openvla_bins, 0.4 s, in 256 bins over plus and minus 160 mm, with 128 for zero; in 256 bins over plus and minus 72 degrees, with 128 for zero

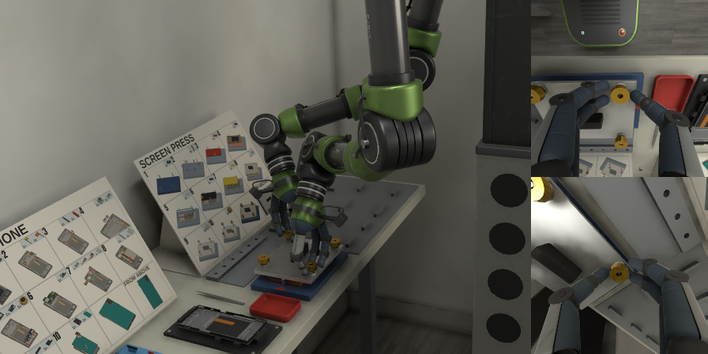R 53 127 1703, 7 93 36, -44 -29 85, 27, tips 0 -23 145, 12 21 146, -12 21 146. L 95 182 1551, 7 93 37, -57 34 -75, 28, tips 0 24 146, 12 -22 147, -12 -21 146. Base. Camera 1599, -8 -93 -36

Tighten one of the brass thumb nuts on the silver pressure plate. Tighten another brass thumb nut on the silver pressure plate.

128 129 128 131 159 140 8 128 134 126 128 126 126 128 126 127 128 128 128 130 158 140 34 128 127 127 128 133 128 128 132 127 128 128 128
